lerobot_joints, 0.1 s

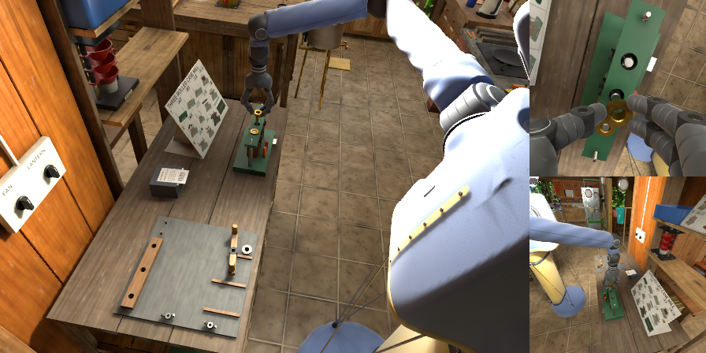R joints 109 62 -125 89 -74 12 -88, 737 -602 247, -6 4 -100, -92 -40 4, 24, tips 0 -25 176, 15 20 177, -15 23 178. Torso joints 901. Base. Camera 396 560 1116, 16 -67 -73, -95 -31 7
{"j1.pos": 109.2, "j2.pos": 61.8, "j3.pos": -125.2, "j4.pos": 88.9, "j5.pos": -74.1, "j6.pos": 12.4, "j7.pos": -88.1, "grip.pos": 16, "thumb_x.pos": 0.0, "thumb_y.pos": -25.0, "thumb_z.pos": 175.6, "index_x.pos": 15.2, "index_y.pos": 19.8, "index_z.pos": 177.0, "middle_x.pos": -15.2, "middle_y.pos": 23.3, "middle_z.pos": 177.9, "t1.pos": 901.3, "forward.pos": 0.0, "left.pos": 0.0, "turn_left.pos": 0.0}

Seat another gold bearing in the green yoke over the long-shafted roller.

{"j1.pos": 108.8, "j2.pos": 61.8, "j3.pos": -125.1, "j4.pos": 88.9, "j5.pos": -73.6, "j6.pos": 12.2, "j7.pos": -88.0, "grip.pos": 6, "thumb_x.pos": 0.0, "thumb_y.pos": -5.6, "thumb_z.pos": 168.0, "index_x.pos": 15.2, "index_y.pos": 7.6, "index_z.pos": 172.7, "middle_x.pos": -15.2, "middle_y.pos": 5.4, "middle_z.pos": 171.9, "t1.pos": 901.3, "forward.pos": 0.0, "left.pos": 0.0, "turn_left.pos": 0.0}
